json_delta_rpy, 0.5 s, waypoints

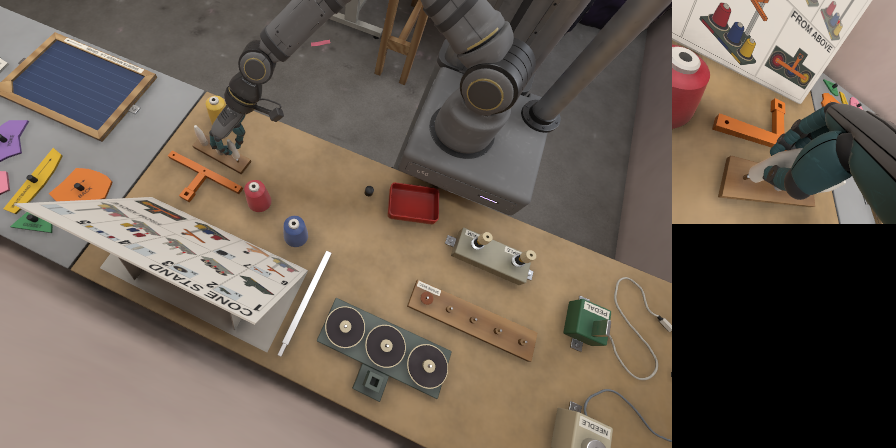R 294 -472 78, 0 -1 -100, 84 -55 1, 10, tips 13 29 103, 18 51 105, 3 52 105. Base. Camera 620 -101 761, -35 -10 -93, -40 91 5

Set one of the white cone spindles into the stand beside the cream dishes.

{"arm": {"position": {"x": 1.3, "y": 101.8, "z": 21.9}, "rotation": {"roll": 0.3, "pitch": 0.1, "yaw": 19.4}, "grip": 0.00, "thumb": {"thumb_x": 2.6, "thumb_y": 12.2, "thumb_z": -4.0}, "index": {"index_x": -0.4, "index_y": -9.9, "index_z": -3.4}, "middle": {"middle_x": 0.6, "middle_y": -3.5, "middle_z": -1.9}}, "base": {"forward": 0.7, "left": 0.2, "turn_left": 0.0}}
